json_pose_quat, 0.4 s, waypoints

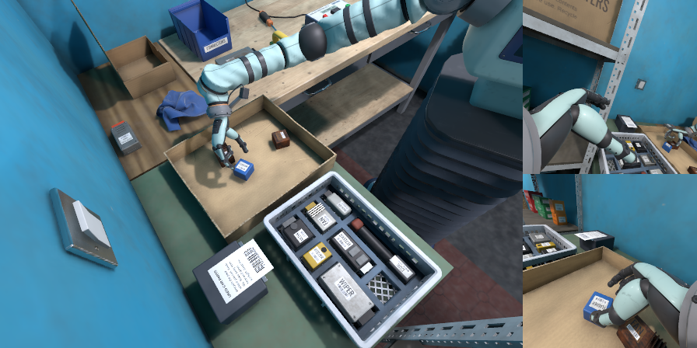R 448 -534 968, 0 59 -80, 100 1 0, 33, tips 13 8 104, 13 70 105, 5 37 62. L 488 73 1205, -17 -91 -37, -95 25 -18, 81, tips 13 10 103, 18 -89 104, 3 -89 105. Base. Camera 740 -234 1525, -42 -33 -84, -52 85 -7
{"right": {"position": [0.448, -0.534, 0.968], "rotation": [0.221, -0.670, -0.674, -0.221], "gripper": 0.033, "thumb": [0.013, 0.008, 0.104], "index": [0.013, 0.070, 0.105], "middle": [0.005, 0.037, 0.062]}, "left": {"position": [0.488, 0.073, 1.205], "rotation": [0.395, 0.465, -0.684, 0.401], "gripper": 0.081, "thumb": [0.013, 0.010, 0.103], "index": [0.018, -0.089, 0.104], "middle": [0.003, -0.089, 0.105]}, "base": [0.000, 0.000, 0.000]}

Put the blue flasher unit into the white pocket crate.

{"right": {"position": [0.450, -0.526, 0.933], "rotation": [0.221, -0.668, -0.677, -0.216], "gripper": 0.037, "thumb": [0.013, 0.005, 0.104], "index": [0.013, 0.073, 0.105]}, "left": {"position": [0.489, 0.072, 1.205], "rotation": [0.396, 0.465, -0.683, 0.400]}}
